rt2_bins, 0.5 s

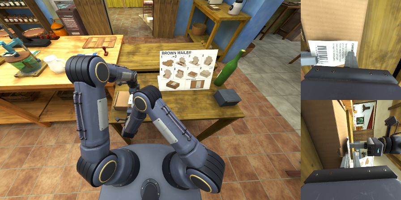R 456 142 84, 100 0 -7, 7 0 100, 12. L 555 143 78, 18 0 -98, 98 1 18, 0. Base. Head 2 54. Camera 44 4 706, 58 2 -81, 4 -100 0

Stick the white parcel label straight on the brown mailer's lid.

0 114 127 134 127 148 128 227 128 128 128 128 128 128 255 128 128 128 128 128
